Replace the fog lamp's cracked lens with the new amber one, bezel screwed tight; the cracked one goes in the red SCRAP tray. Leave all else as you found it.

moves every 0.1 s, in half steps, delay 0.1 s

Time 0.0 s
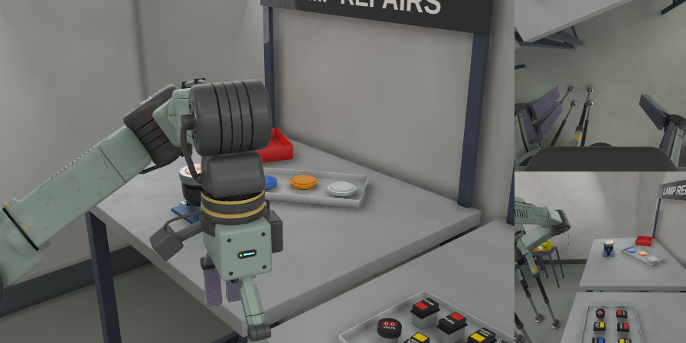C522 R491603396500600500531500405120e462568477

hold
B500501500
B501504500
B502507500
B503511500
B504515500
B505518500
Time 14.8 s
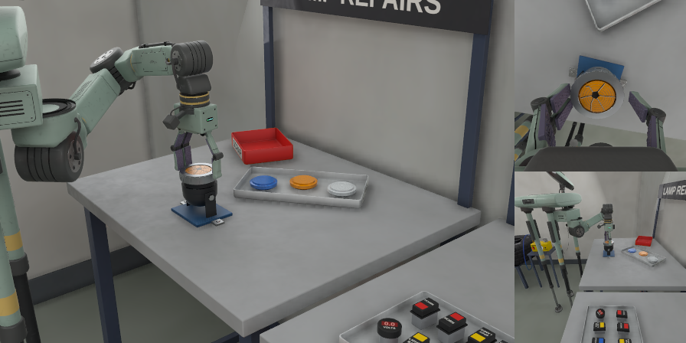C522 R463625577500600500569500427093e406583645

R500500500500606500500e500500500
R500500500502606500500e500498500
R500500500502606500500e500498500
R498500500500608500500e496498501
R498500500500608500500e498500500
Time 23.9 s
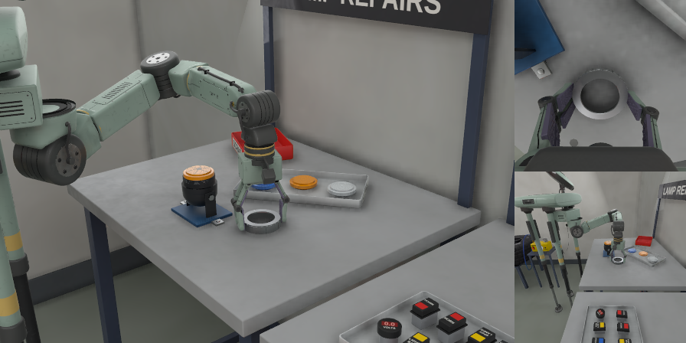C522 R497648559500600500597500523083e440583629

R500502500
hold
R498494500
R500472500
R500446500500502500500
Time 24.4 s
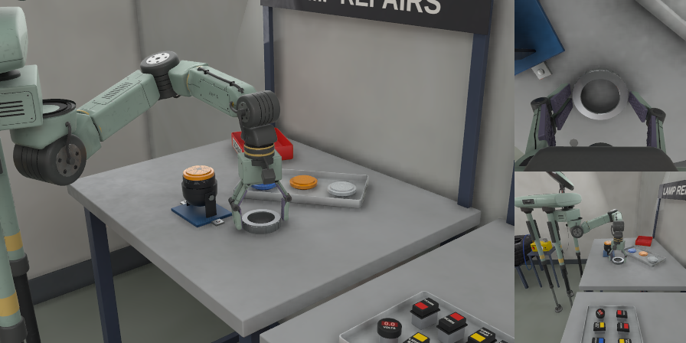C522 R497647560500600500597500523093e440583629

R495420503
R485404507500502500500e475456499
R469402515500504500500e461454507
R452418525e448464516
R431448538500502500500
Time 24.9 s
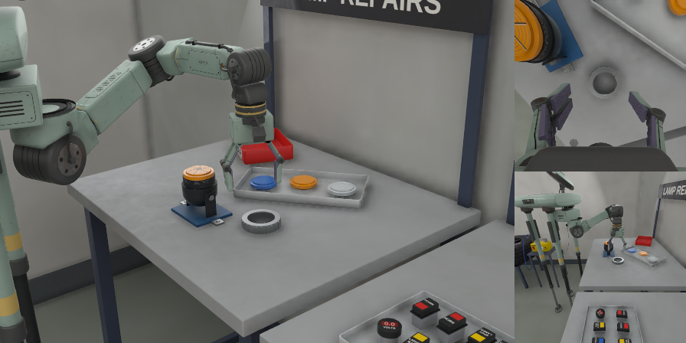C522 R492624562501600500598499521093e434574629

R414476546500502502500
R406492548500504502500
R406500548
R418512543498502502500
R438522535498502502500
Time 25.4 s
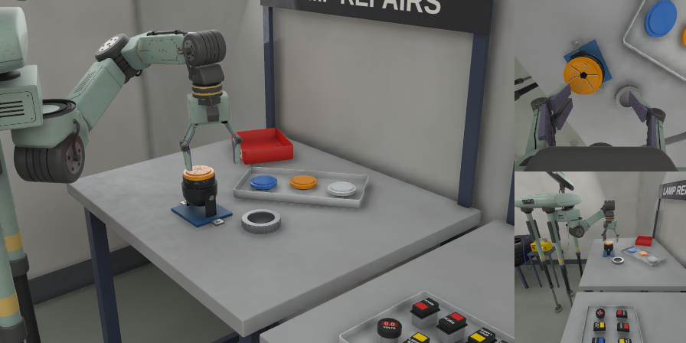C522 R469619574501600500598499519093e412574640

R465528518500502502500
R487526505500502502500
R498516500
hold
hold
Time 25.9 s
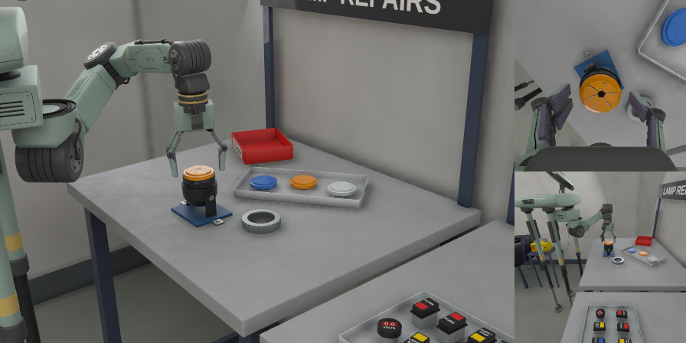C522 R463624578500600500598500517093e403580644

hold
R500500500500500500471
hold
hold
hold
hold
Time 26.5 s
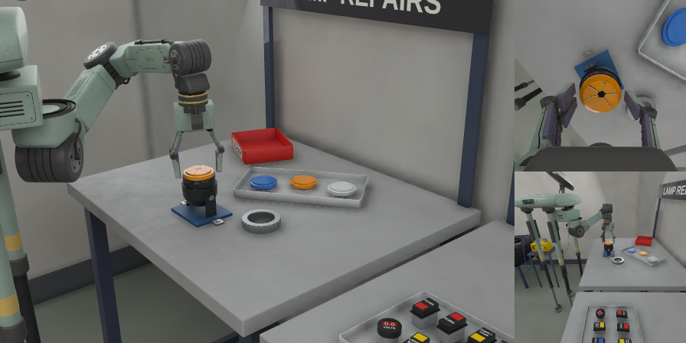C522 R463624578500600500599500517076e403580644

hold
hold
hold
R500494500
R500484500
R506474515
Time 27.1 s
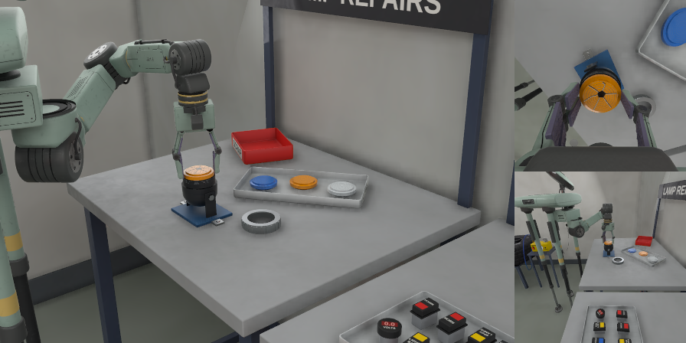C522 R463624578500600500599500517067e403580644

R515468540500502502500
R523472566e474498504
R531482589500502500500e457484500
R535494599e461490501
R538500604e477508505
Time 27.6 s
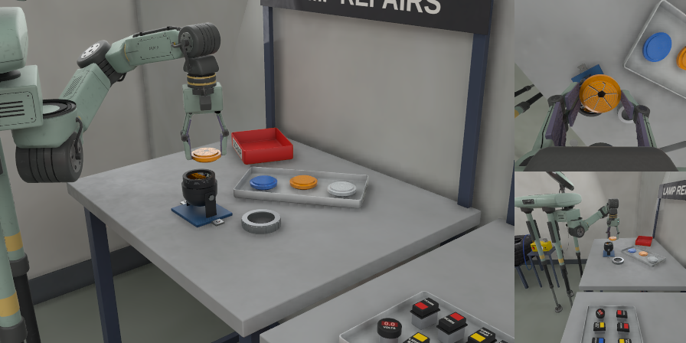C522 R467617591499600499599501516067e398578644

R538506604502502500500
R536510603e495518507
R538514602e489492498
R537518600503502497500e495488497
R538518604e504504501
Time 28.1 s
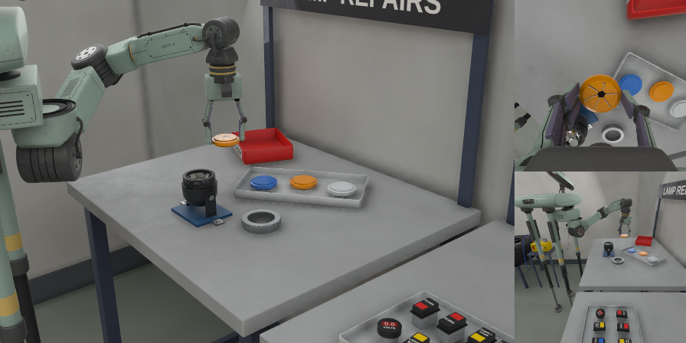C522 R477619619499600499599501515067e394580645

R535520601
R538520602502502500500
R537520598
R537520600502502500500e536512498
R537518600e544510496
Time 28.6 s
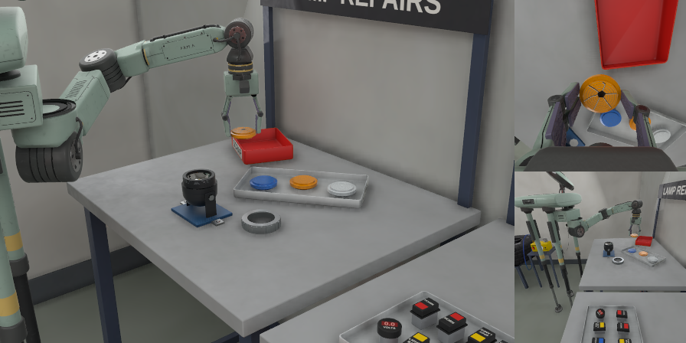C522 R487624647500600499599501513067e400584646

R537520600e550514495
R538526594e555516491
R531528575502502498500e547514491
R519530549
R510524526504502499500
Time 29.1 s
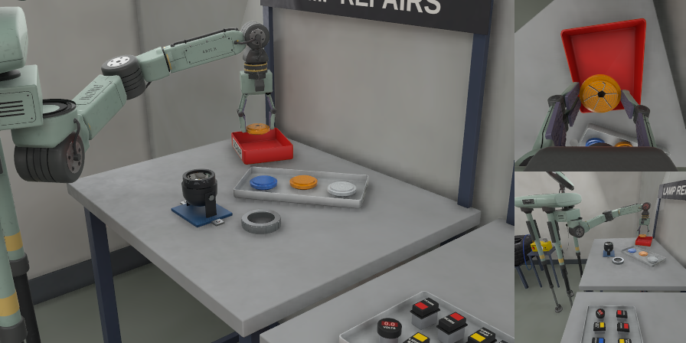C522 R496630673500600499599500512067e413588644

R506512509
hold
hold
hold
hold
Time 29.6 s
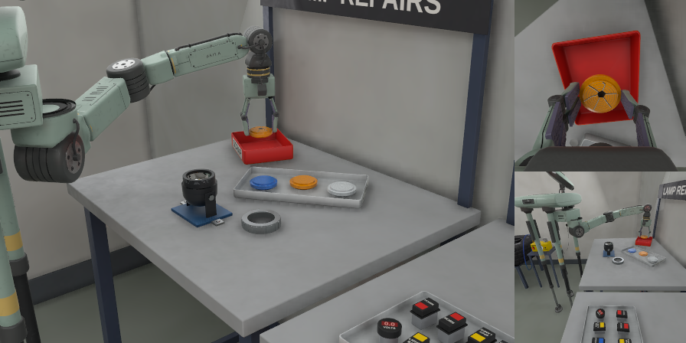C522 R497633676500600500599500511067e415589644

R504520489500502500500
R508540482
R507552486500502500500
R503550495
R500538500
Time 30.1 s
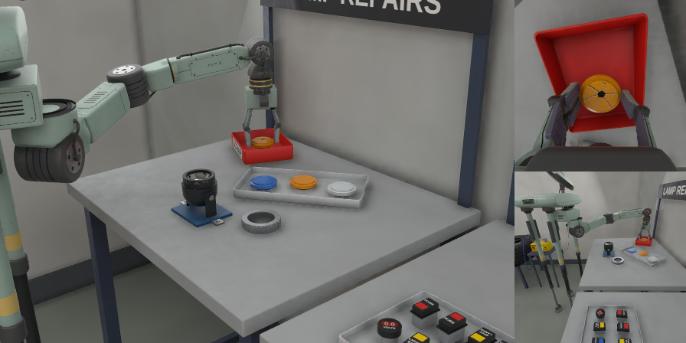C522 R499642673500600500600500510067e414593645

R500522500
R500510500
hold
hold
R500504500500500500512
hold
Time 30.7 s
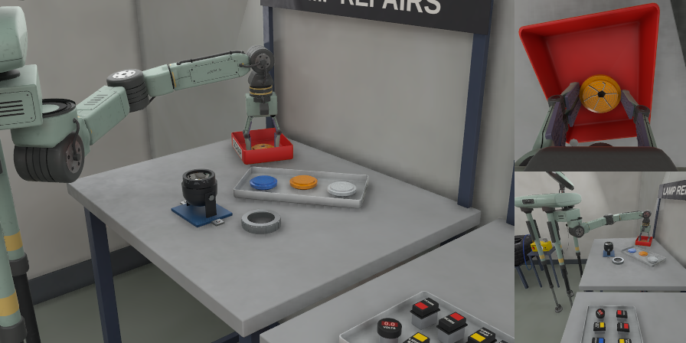C522 R499646673500600500600500510067e414596646

hold
R498500500
hold
hold
R500484500e502486498
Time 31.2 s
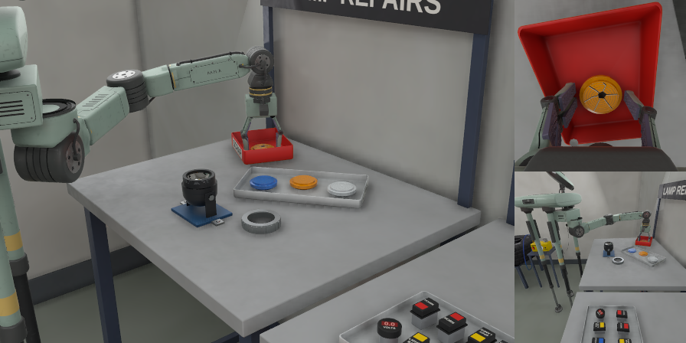C522 R499646674500600500600500510079e413597646

R500458500e507472494
R504440491500502500500e510468491
R509436477e512468491
R518452453e512474491
R531474421500502500500e517484492
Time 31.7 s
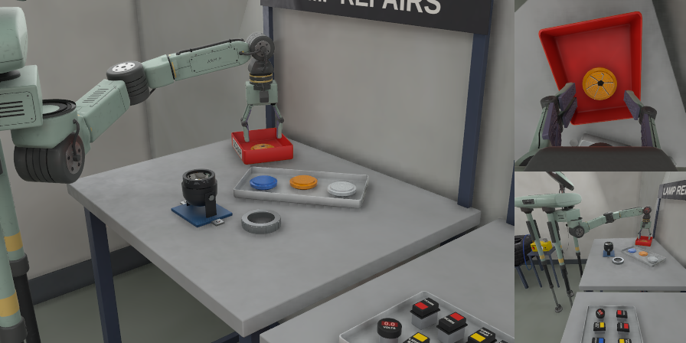C522 R499635671500600500600500509079e415590644

R539494401e521494491
R542502394e526496490
R540504395498502500500e532500489
R540504397e538500485
R540504397e541500482
